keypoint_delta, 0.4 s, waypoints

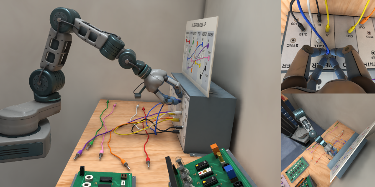R 168 265 1087, 81 57 9, 33 -58 74, 25, tips 0 -24 157, 23 0 157, 0 20 155, -18 0 155. Base. Camera 447, 1 23 97, 100 -6 0

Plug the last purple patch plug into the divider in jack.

R368466488487511469506502477t500498501i504500501m500507502r492500503 B500500500
